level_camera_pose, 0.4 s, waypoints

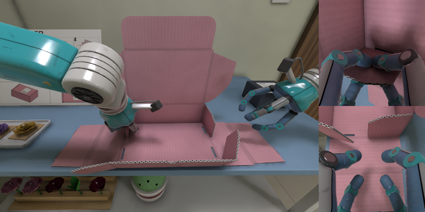R 237 208 282, -73 68 5, 49 48 73, 40, tips 0 -27 123, 26 0 123, 0 26 123, -26 0 123. L -96 246 307, -2 84 54, 72 39 -58, 4, tips 0 10 117, 10 0 117, 0 -8 116, -7 0 116. Base. Head 0 32. Camera 288, 0 53 85, 100 0 0
R559552320427568505549548573040t500500500i500500500m500500500r500500500 L476562327498584554572539442004t500500500i500500500m500500500r500500500 B500500500 E500500

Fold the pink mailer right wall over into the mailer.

R580559318414552499536561571066t500487500i514500500m500514500r486500500 L474562327515583554578524442000t500491494i482500487m500516488r516500488
